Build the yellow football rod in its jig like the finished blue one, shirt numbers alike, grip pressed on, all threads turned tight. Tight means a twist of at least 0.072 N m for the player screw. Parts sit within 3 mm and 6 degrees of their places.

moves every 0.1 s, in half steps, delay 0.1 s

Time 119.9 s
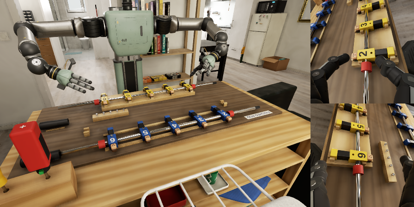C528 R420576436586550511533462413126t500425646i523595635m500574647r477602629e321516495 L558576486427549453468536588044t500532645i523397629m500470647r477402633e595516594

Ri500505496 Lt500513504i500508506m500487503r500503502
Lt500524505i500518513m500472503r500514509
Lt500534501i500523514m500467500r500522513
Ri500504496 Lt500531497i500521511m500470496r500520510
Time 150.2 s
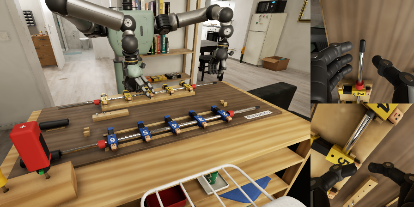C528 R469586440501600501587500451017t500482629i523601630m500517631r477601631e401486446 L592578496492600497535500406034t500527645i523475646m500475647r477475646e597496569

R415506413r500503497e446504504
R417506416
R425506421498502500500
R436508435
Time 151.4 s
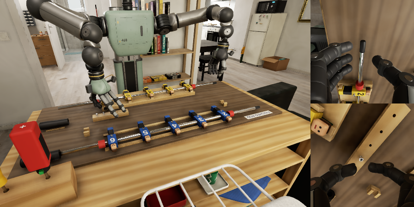C528 R441591409501600500587500451017t500482629i523602629m500517631r477601631e382491446 L592579496492600497535500406034t500527645i523475646m500475647r477475646e597497570

R498526500e515508495
R498524500
R498518502
R498512502
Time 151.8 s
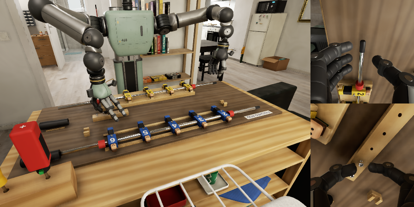C528 R441596409500600500587501451017t500482629i523602629m500517631r477601631e384493445 L592579496492600497535500406034t500527645i523475646m500475647r477475646e597497570

hold
hold
hold
Rt500503500m500497500r500502498
R496500501t500505500m500495500
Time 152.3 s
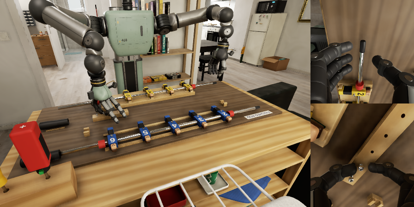C528 R441598409500600500587501451017t500482629i523602629m500517631r477600631e384494445 L592579496492600497535500406034t500527645i523475646m500475647r477475646e597497570

Rm500495500
Rt500504500m500495500
Rt500503500m500495500
Rt500503500m500495500
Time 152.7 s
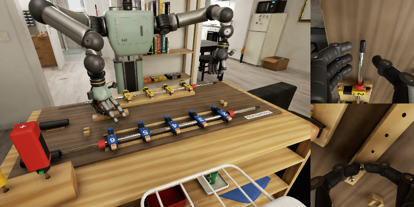C528 R440598409500600500587501451007t500487629i523602629m500511631r477600632e384494445 L592579496492600497535500406034t500527645i523475646m500475647r477475646e597497570

Rt500500499i500499501m500498498r500502498
R498498502i500497503r500499500
R498494502i500496504m500498498r500498501
R498484502t500503499i500494505m500496499r500499501
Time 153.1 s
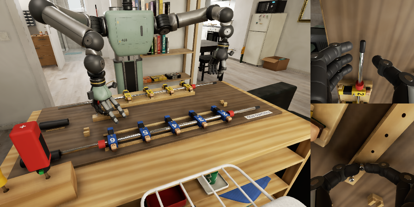C528 R441598409500600500587501451006t500486629i523601630m500510630r477597634e384494445 L592579496492600497535500406034t500527645i523475646m500475647r477475646e597497570

R498466500t500503499i500494505r500501499
R502452508m500497499r500502499
R518454545i500496503
R536466584r500499500e501480506
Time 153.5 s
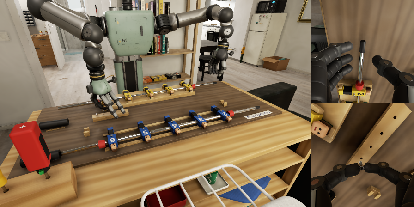C528 R441590411500600500587500451005t500487629i523595636m500510631r477597634e383491446 L592579496492600497535500406034t500527645i523475646m500475647r477475646e597497570

R546478602e509480504
R549484608e516486500
R549488608e526490498
R546490602502500498500e530492497
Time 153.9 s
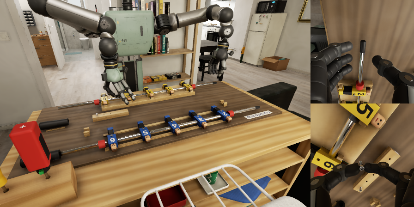C528 R451586433500600500587500451005t500487629i523593637m500510631r477591638e384487447 L592579496492600497535500406034t500527645i523475646m500475647r477475646e597497570

R539492590e532492497
R529498571
R517508547
R507514523
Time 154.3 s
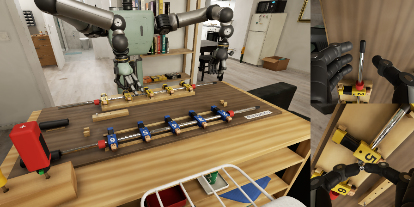C528 R459585450500600500587500451005t500487629i523593637m500510631r477591639e391485447 L592579496492600497535500406034t500527645i523475646m500475647r477475646e597497570

R502510508
hold
hold
hold
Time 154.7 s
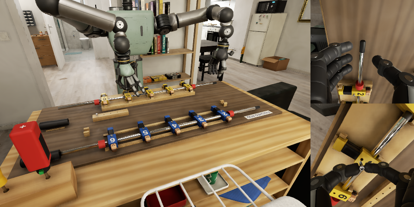C528 R460587452500600500587500451005t500487629i523593637m500510631r477591639e393486446 L592579496492600497535500406034t500527645i523475646m500475647r477475646e597497569

R500502498
R500508498
R500510498
R498508498
R498508500
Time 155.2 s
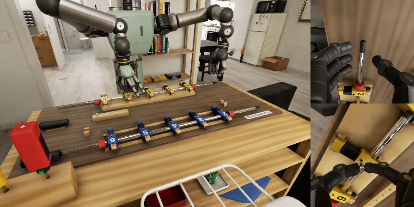C528 R460589451500600500587500451005t500487629i523593637m500510631r477591639e393487446 L592579496492600497535500406034t500527645i523475646m500475647r477475646e597497570

R497508503
R497510503
R494510501
R496506501
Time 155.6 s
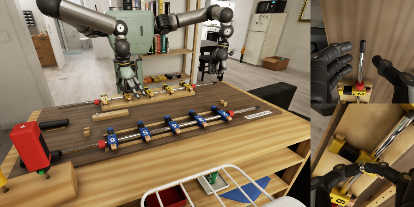C528 R460591451500600500587500451005t500487629i523593637m500510631r477591639e393489445 L592579496492600497535500406034t500527645i523475646m500475647r477475646e597497570

hold
hold
hold
Rt500501500m500498499r500503498
Rt500501500m500499500r500501500
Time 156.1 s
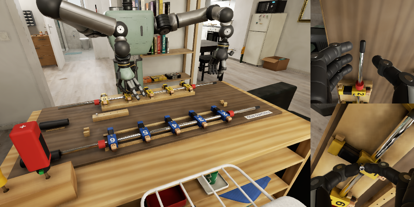C528 R460592451500600500587500451005t500487629i523593637m500510631r477591639e393489445 L592579496492600497535500406034t500527645i523475646m500475647r477475646e597497570

Rt500499500m500501500
hold
Rt500498500m500501500r500499501
Rm500501500r500500501
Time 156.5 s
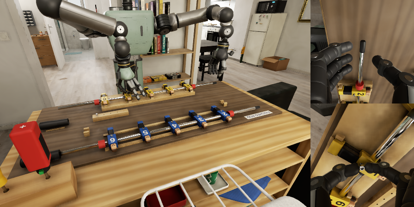C528 R460592451500600500587500451007t500486629i523593637m500511631r477591638e393489445 L592579496492600497535500406034t500527645i523475646m500475647r477475646e597497570

Rt500495500i500501500m500505500
R496496501i500505496r500506496
R496472501t500497500i500507494
R492452492i500507494r500505496
